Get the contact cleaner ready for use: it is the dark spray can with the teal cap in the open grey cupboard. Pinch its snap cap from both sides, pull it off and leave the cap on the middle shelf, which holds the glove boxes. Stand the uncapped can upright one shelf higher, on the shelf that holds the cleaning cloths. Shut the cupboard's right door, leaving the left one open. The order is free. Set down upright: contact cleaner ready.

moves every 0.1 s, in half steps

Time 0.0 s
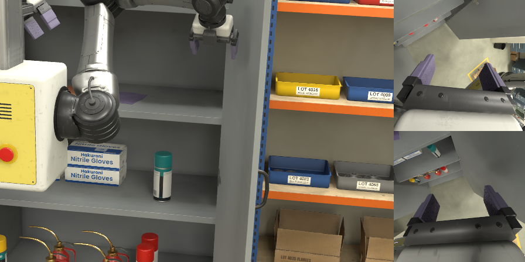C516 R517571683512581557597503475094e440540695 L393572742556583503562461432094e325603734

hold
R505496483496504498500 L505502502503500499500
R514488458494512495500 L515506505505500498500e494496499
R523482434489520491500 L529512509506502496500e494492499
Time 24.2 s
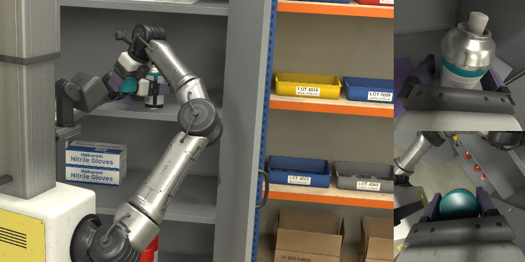C516 R451606722456584532559499581066e510611650 L475621798573512567568500426094e376659747

R505540513500516500500 L472496474
R508568521499524502500 L455492458
R509586528499530502500 L445492451
R512594532500534500500e523510488 L440488447499502502500
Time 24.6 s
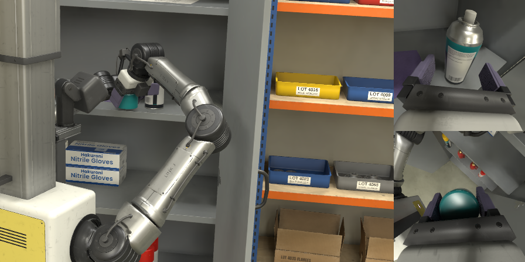C516 R453621727463584540573500568066e515614649 L465620789573512567568500426094e367661748

R512596532501536498500 L440482443497506501500
R513598530500536500500 L437472439490510502500
R513598530500536500500 L434464438485514504500e442474494
R514596533500534500500 L429454438481518504500e445468491
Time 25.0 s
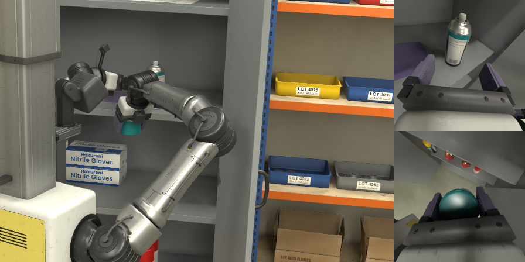C516 R456643734475584548589500546066e517616648 L451613776578518560561495421094e354658748

R512594536500530500500 L427450443479522504500e448470490
R513594541500528500500 L425446451479524504500
R515592546500524500500 L421444461476524505500
R517588551500520500500 L420442469475524506500
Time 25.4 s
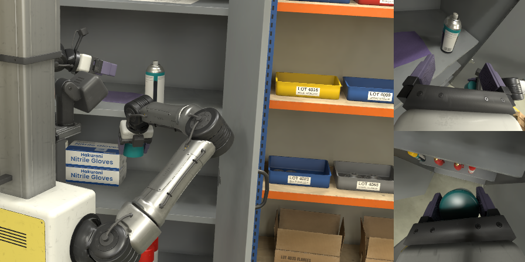C516 R459663743485584552596501527066e516618653 L435602766586529542548482414094e343652746

R517582556501516498500 L418440472476526505500
R517580560501512498500e480526546 L421444476476526505500
R515578564502508501500 L427448476478522505500
R517574569 L441456480483518503500
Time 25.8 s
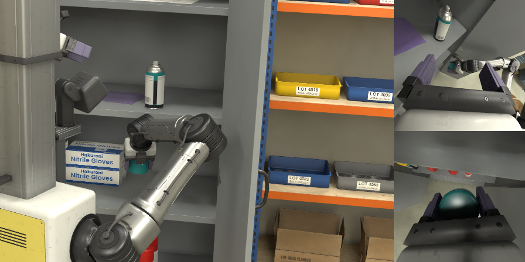C516 R463681756489584553598500519066e512625663 L418590760590538520533469411094e339646743

R518570572500502500500 L456468485488514503500
R520570573 L475482491491508500500
R518570574 L491492496
R518570574 L498498499
